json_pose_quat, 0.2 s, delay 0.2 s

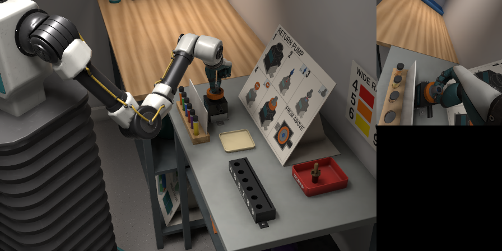R 512 -324 120, 0 0 -100, 94 34 0, 16, tips 15 31 125, 24 62 125, 7 63 126, -10 43 56, -22 42 51. Base. Camera -807 -1240 1098, 64 51 -58, 59 -81 -6
{"arm": {"position": [0.512, -0.324, 0.120], "rotation": [0.000, 0.574, 0.819, 0.001], "gripper": 0.016, "thumb": [0.015, 0.031, 0.125], "index": [0.024, 0.062, 0.125], "middle": [0.007, 0.063, 0.126], "ring": [-0.010, 0.043, 0.056], "little": [-0.022, 0.042, 0.051]}, "base": [0.000, 0.000, 0.000]}

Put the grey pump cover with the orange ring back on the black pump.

{"arm": {"position": [0.513, -0.324, 0.120], "rotation": [-0.001, 0.391, 0.920, 0.000], "gripper": 0.044, "thumb": [0.015, 0.014, 0.124], "index": [0.024, 0.080, 0.125], "middle": [0.007, 0.080, 0.125], "ring": [-0.010, 0.042, 0.060], "little": [-0.022, 0.041, 0.054]}}
